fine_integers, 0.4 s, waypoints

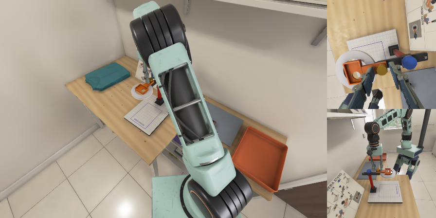R 608 169 294, 0 1 -100, 78 -62 0, 41. Base. Camera -4 130 753, 63 -4 -78, -6 -100 0
60820,16871,29445,-28267,-13603,-104,4139,0,0,0

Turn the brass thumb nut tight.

60840,16766,29494,-19996,-24162,-42,4141,-5,18,-1
